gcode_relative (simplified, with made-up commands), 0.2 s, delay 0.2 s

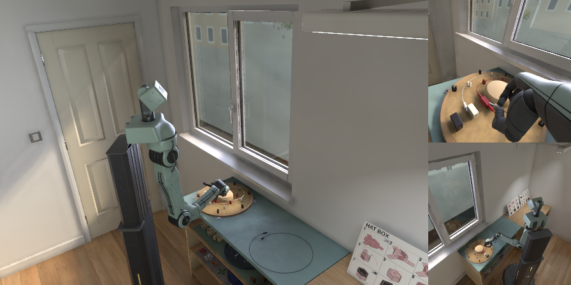R 286 477 105, -31 25 -92, 45 89 9, 0, tips 22 44 129, 25 65 131, 8 54 76, -13 52 67. Base. Camera 434 -1442 1381, -7 91 -41, 100 5 -6

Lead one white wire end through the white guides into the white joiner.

G91 G1 X-2.0 Y-0.7 Z-2.4 A-0.6 B0.1 C0.6 S0.3
